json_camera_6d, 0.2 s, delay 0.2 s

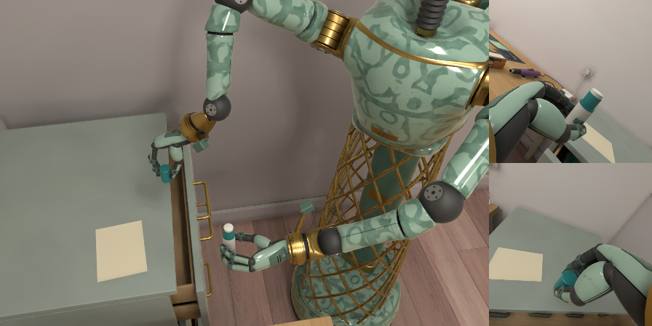R -174 20 985, -14 86 50, -95 -26 18, 18, tips 14 23 105, 18 53 106, 3 53 105. L -29 159 884, -86 -25 44, 49 -61 62, 19, tips 13 -22 104, 17 -54 105, 4 -55 105. Camera 894, -1 -67 -74
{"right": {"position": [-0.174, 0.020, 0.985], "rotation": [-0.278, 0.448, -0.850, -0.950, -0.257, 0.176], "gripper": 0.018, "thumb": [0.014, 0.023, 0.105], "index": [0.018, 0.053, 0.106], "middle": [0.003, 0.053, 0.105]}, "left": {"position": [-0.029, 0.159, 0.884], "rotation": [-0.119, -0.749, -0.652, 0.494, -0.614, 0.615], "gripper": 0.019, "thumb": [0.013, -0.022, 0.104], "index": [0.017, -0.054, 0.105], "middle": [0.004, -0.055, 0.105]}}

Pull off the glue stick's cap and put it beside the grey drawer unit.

{"right": {"position": [-0.231, 0.002, 1.061], "rotation": [-0.429, 0.418, -0.801, -0.884, -0.376, 0.278], "gripper": 0.002, "thumb": [0.014, 0.037, 0.100], "index": [0.017, 0.041, 0.101], "middle": [0.004, 0.049, 0.103]}, "left": {"position": [-0.029, 0.159, 0.884], "rotation": [-0.119, -0.749, -0.652, 0.495, -0.614, 0.615], "gripper": 0.004, "thumb": [0.014, -0.036, 0.100], "index": [0.017, -0.045, 0.102], "middle": [0.004, -0.050, 0.104]}}
